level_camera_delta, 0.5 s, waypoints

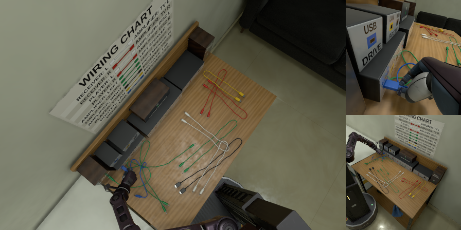R -255 1199 -12, -35 87 35, 71 0 71, 0, tips 10 34 103, 13 48 106, 6 37 54, -8 34 49, -18 34 44. Base. Camera 1240, 0 97 24, 100 0 0

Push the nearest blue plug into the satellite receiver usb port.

R506490498500488501520t504483501i499512499m499500507r500499506l500499506 B500500500
